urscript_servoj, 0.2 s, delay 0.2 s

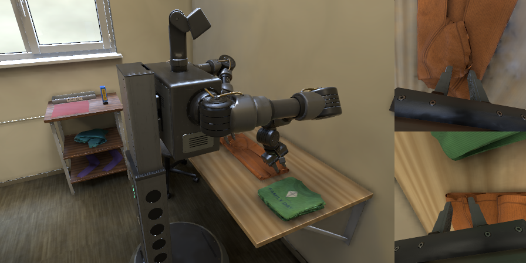R joints 92 12 -124 120 -67 -41 107, 484 -135 36, 47 0 -88, -88 0 -47, 32. L joints 91 17 -127 135 -74 -45 -61, 407 187 40, 39 0 -92, -92 0 -39, 32. Torso joints 678. Base. Camera -261 -863 723, 36 82 -45, 91 -41 -1
servoj([1.6069, 0.2096, -2.1699, 2.0859, -1.1640, -0.7181, 1.8599]) # right
rq_move(181) # right
servoj([1.5969, 0.2911, -2.2105, 2.3625, -1.2845, -0.7800, -1.0624]) # left
rq_move(181) # left
set_torso([0.678])
set_base([0.000, 0.000, 0.0000])

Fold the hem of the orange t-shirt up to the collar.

servoj([1.6541, 0.2281, -2.1276, 2.1200, -1.1777, -0.5800, 1.8588]) # right
servoj([1.6536, 0.3153, -2.1646, 2.3968, -1.2668, -0.6385, -1.0894]) # left
